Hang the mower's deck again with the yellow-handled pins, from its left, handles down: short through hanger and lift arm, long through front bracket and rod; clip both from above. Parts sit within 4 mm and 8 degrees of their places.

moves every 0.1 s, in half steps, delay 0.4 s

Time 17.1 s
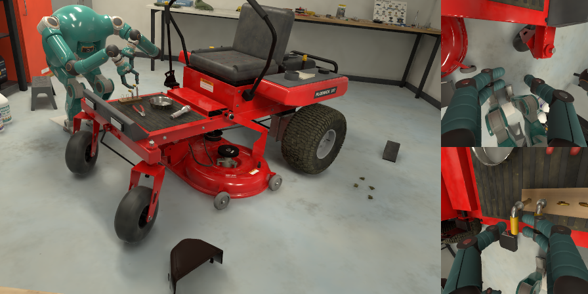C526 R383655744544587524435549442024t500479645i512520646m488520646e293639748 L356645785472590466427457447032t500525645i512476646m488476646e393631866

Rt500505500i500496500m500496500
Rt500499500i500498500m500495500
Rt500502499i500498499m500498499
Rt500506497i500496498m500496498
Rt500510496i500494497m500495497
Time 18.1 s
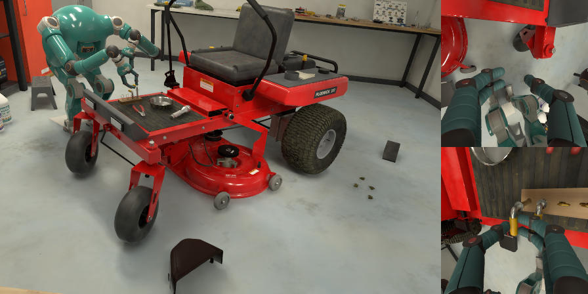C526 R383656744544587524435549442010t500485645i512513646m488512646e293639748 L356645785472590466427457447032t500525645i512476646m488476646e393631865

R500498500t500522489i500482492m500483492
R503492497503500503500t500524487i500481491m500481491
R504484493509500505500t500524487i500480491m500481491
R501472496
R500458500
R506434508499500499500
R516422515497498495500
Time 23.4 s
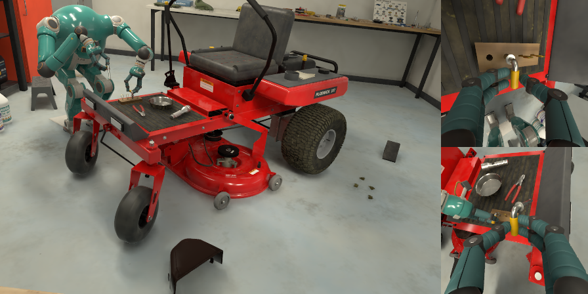C526 R347627726563572471444516419008t500487644i512512646m488512646e262640728 L379663742472590466427457448015t500516645i512484647m488484647e384625834

Lt500493496i500505497m500505497
Lt500491496i500506497m500506497
hold
Li500506498m500506498
hold
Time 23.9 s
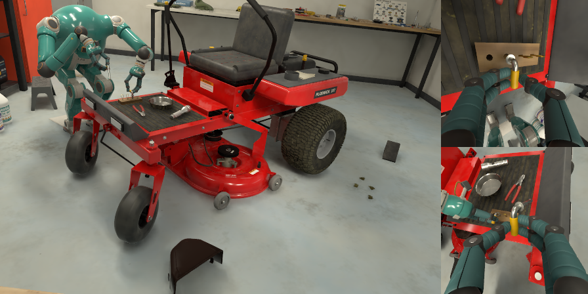C526 R347627726563572471444516419008t500487644i512512646m488512646e262640728 L379663742472590466427457448011t500514646i512487647m488487647e384625834

hold
Lt500486494i500511496m500511496
L500498500501500501500t500478488i500518492m500518492
L501492499504500504500t500476487i500520491m500520491
L501484496507500507500
L500472497506500505500
L501458501
L504432514498500496500
L506410529494502489500
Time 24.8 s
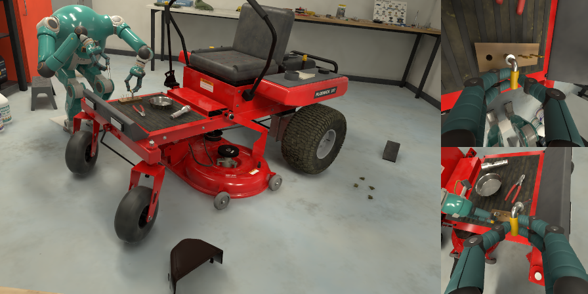C526 R347627726563572471444516419008t500487644i512512646m488512646e262640728 L379662741470590468427457447008t500512644i512488646m488488646e384624833

L514418550489504479500
L522438568484506473500e547492577
L524462575483508471500
L520472574483510468500
L508470563484510467500
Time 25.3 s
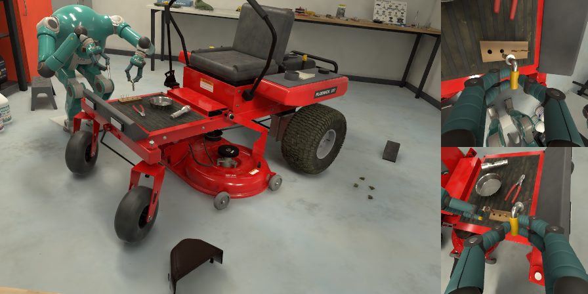C526 R347627726563572471444516419008t500487644i512512646m488512646e262640728 L380645746474590466425459448008t500512644i512488646m488488646e387619833

L497464548484508470500
Rt500523488i500480490m500480491 L486462525486506477500
L479466505491504484500
L484478499495502490500
hold
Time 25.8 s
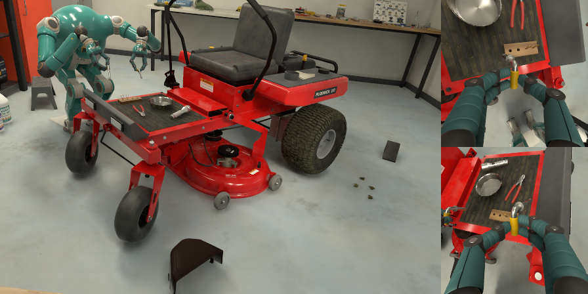C526 R347627726563572471444516419008t500487644i512512646m488512646e262640728 L385635764498588453412476460008t500512644i512488646m488488646e397618855

hold
hold
hold
hold
B500498501
B500495502
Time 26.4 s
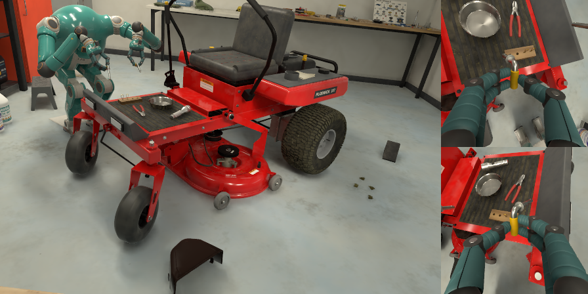C526 R347627726563572471444516419008t500487645i512512646m488512646e262640728 L382629766506585447409484463008t500512644i512488646m488488646e398617858

B500493502
B500492503
B500491504
B500489505
B500486505
B500485505
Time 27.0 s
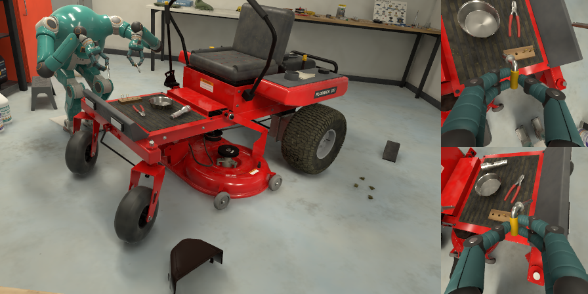C526 R346627725563572472444516419008t500487645i512512646m488512646e261640726 L381629765506585447409484463008t500512644i512488646m488488646e397617858

B500483506
B500482507
B500480508
B500479508
B500477509
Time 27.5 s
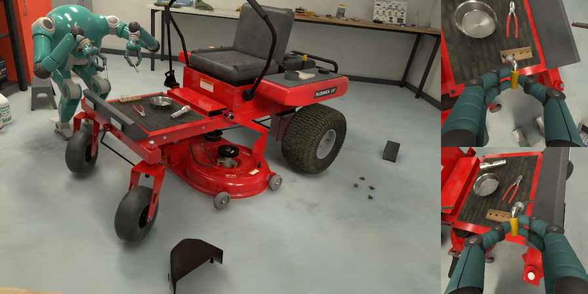C526 R344627722563572473446516417008t500487645i512512646m488512646e259640722 L378629762507585447409483461008t500512644i512488646m488488646e393617855

B500475510
B500474510
B501473510
B501471511
B500470512
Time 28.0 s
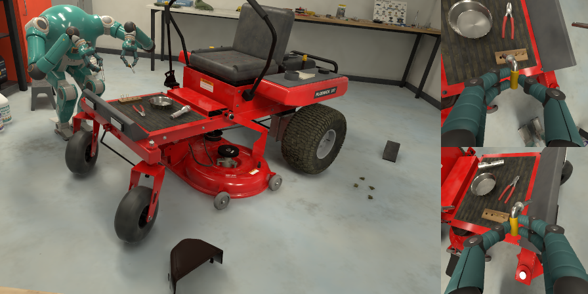C526 R340627716564573475449516416008t500487645i512512646m488512646e255640713 L373629757509585448411483458008t500512644i512488646m488488646e385617851

B500469512
B500468512
B501467513
B501466513
B500465514
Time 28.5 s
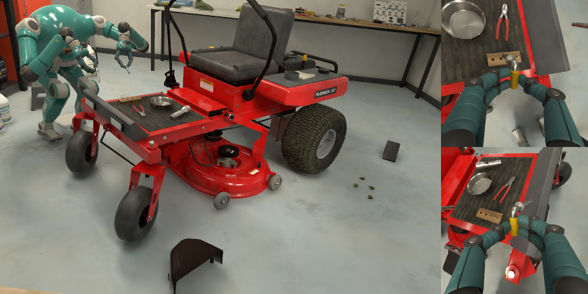C526 R335627708565573477452516414008t500487645i512512646m488512646e251640702 L367629751511585448413483454008t500512644i512488646m488488646e375617845

B500464514
B501463514
B501462514
B501461515
B500462515
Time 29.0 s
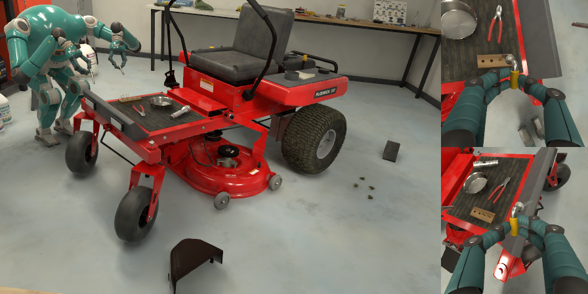C526 R331627698566573481457516411008t500487645i512512646m488512646e247640688 L359629742514585449415483450008t500512644i512488646m488488646e363617837

B500461515
B500460515
B501460515
B501460516
B501460516
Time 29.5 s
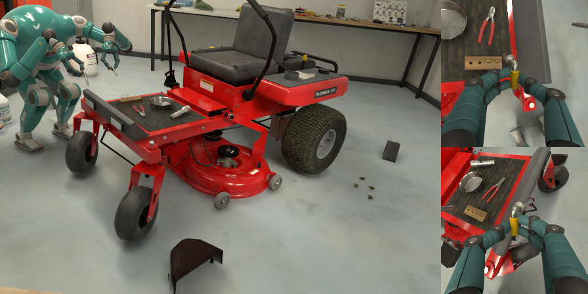C526 R326627686567573485462516409008t500487645i512512646m488512646e243640672 L352629732517585450418483445008t500512644i512488646m488488646e350617827

B501459516
B500459515
B500460515
B501460516
B501460516
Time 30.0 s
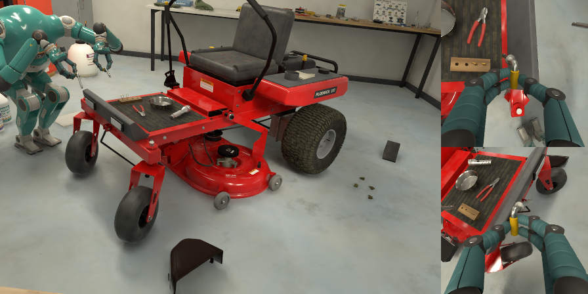C526 R321627674568572489467516407008t500487645i512512646m488512646e239640655 L345629721520585451421484440008t500512644i512488646m488488646e338617816

B501460515
B500461515
B500462515
B501462515
B501462514
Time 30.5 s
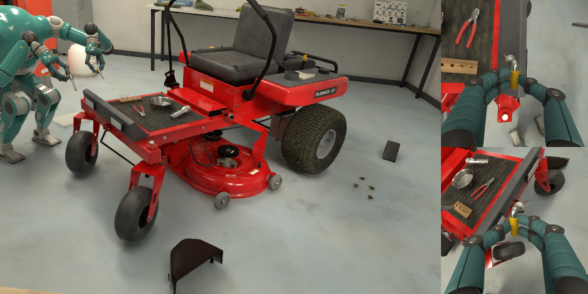C526 R317627661568573493473516405008t500487645i512512646m488512646e237640637 L338629710522585452425483436008t500512644i512488646m488488646e325617804

B500463514
B500464514
B501465514
B501466513
B500467513
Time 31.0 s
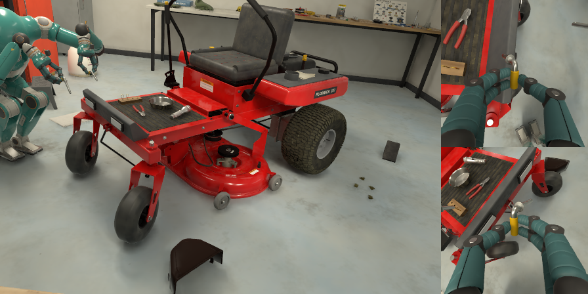C526 R315627649569573497478516404008t500487645i512512646m488512646e235640620 L332629699525585453429483432008t500512644i512488646m488488646e314617792

B500467512
B500469512
B501470512
B501471511
B500473510
